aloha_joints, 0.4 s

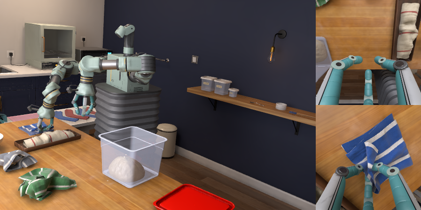R joints 90 -10 -118 54 -117 95 -3, 585 20 923, 13 -29 -95, -78 -62 8, 12, tips 0 -14 146, 12 7 146, -12 7 146. L joints 125 57 -123 101 -105 96 -42, 492 369 1110, 8 1 -100, 63 -77 5, 34, tips 0 25 147, 22 -12 147, -22 -13 146. Torso joints 435. Base. Camera 1128 1793 1579, -59 -77 -25, -80 59 9
[2.175, 1.001, -2.152, 1.764, -1.841, 1.676, -0.731, 0.24, 0.000, 0.025, 0.147, 0.022, -0.012, 0.147, -0.022, -0.013, 0.146, 1.571, -0.173, -2.053, 0.939, -2.035, 1.657, -0.052, 0.08, 0.000, -0.014, 0.146, 0.012, 0.007, 0.146, -0.012, 0.007, 0.146, 0.435, 0.000, 0.000, 0.000]

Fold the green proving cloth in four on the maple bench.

[2.175, 1.001, -2.152, 1.764, -1.841, 1.677, -0.731, 0.24, 0.000, 0.025, 0.147, 0.021, -0.013, 0.146, -0.021, -0.013, 0.146, 1.557, -0.086, -1.960, 1.021, -2.012, 1.561, -0.014, 0.21, 0.000, -0.023, 0.147, 0.020, 0.011, 0.146, -0.020, 0.012, 0.146, 0.435, 0.000, 0.000, 0.000]
